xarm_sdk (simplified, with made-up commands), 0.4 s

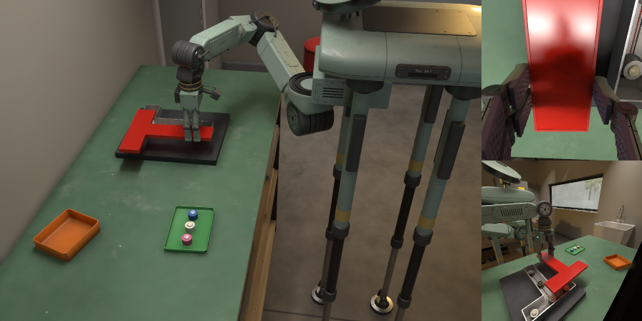R 566 43 100, 0 -1 -100, 6 -100 1, 58. Base. Camera 217 1263 943, 13 -78 -61, -99 -16 -1
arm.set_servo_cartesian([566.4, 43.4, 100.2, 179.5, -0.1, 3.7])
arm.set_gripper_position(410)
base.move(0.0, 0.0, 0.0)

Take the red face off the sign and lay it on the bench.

arm.set_servo_cartesian([550.5, 136.9, 100.2, 179.8, -0.2, 6.9])
arm.set_gripper_position(312)
base.move(-0.1, -0.1, 0.0)
